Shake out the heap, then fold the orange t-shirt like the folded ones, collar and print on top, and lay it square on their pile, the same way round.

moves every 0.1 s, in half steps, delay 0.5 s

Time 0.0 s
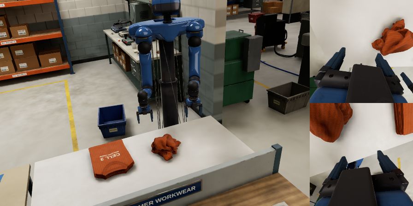C526 R459756696500600500401500487094e464720772 L550734669500600500401500486094e562698745

hold
B501496504
B505485513
B510470524
B515457534
B518450540
B519447543
B518449542
B516456537
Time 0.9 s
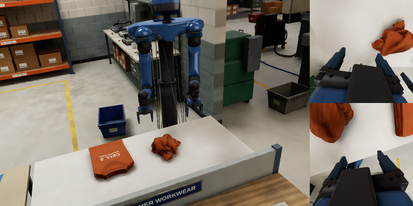C526 R459755692499600500401499483094e460720767 L552733669499600500402499483094e559698744

B512468528
B506482517
hold
hold
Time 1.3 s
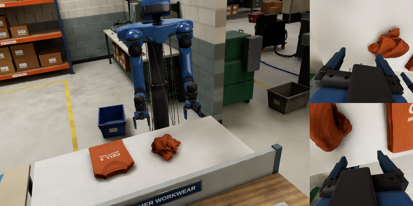C526 R452757672500600500404501470094e445720749 L547734661500600500405500470094e547698738

hold
hold
hold
hold
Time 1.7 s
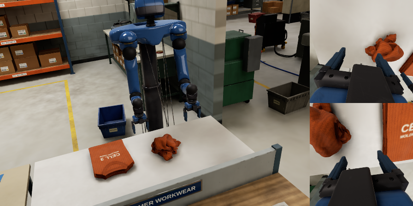C526 R452757664500600501406500465094e440720740 L547734658500600500406500465094e542698735

R487488490494496496500 L457510491499506498500 B500500500
R481474487489494494500 L417520490497512497500
R477468486486494493500 L407526493494516496500
R477468486486492493500 L413528495492516497500
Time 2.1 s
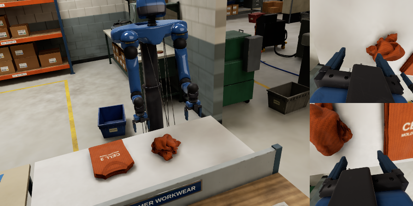C526 R453756666500600500406500465094e441720741 L548733660500600500406500465094e543698736

R476470484486492493500 L416532493495516498500
R477470482486492493500 L423536488495514498500
R477472482488492492500 L431540487495514498500
R477470482489494494500 L438542492494516496500
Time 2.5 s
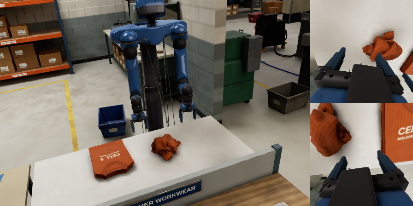C526 R449751662505600492408501461094e440721741 L532738657502600497404501474094e536699736

R477468482487494495500 L446542495494516496500
R478468484486492493500 L453544497495514498500
R478468485486492493500 L459544496495514498500
R478470484486492493500 L466548497495514498500
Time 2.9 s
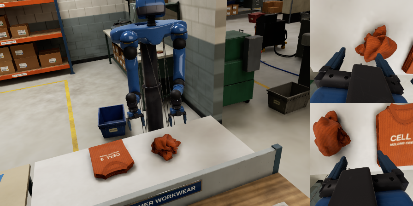C526 R444745659510598484410502456094e438721741 L517746656503600494401502483094e529699737

R477470482486494493500 L475552498496510500500
R477470482486494493500 L478556499
R478470484486492493500 L482560499500500500500
R478468484488492492500 L485564500
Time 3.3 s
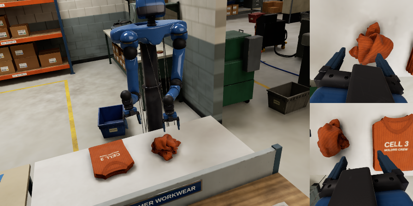C526 R439738655517595474413502451094e436720740 L506756654505599489400505495094e523699738

R478468484488492492500 L487568501
R478472485489494494500 L492566501
R488482492492496497500 L496540502
hold
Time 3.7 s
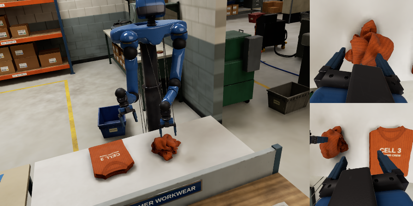C526 R434732651523591466416501446094e434720738 L501768654505599488400505499094e521697737

hold
hold
hold
hold
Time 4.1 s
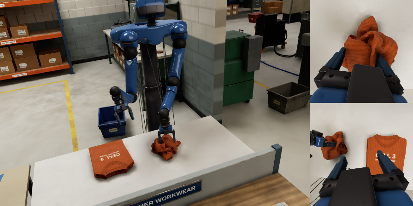C526 R430726648529587460419500442094e431719736 L499781654505599487400505499094e518691732

hold
hold
L501500502
hold
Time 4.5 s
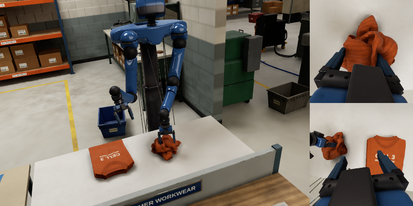C526 R430726648529587460419500442094e431719736 L499781654505599487400505499094e518691732

hold
hold
hold
L500500500500500500490
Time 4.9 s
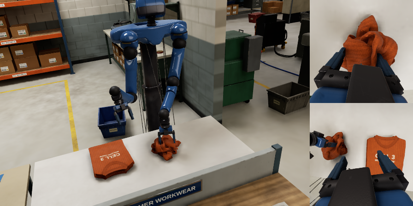C526 R430726648529587460419500442094e431719736 L499781654505599487400505499094e518691732

L500500500500500500490
L500500500500500500490
hold
L501500502500500500490
L501500502499500498490
L500500500499500498490
L500498500500500500490
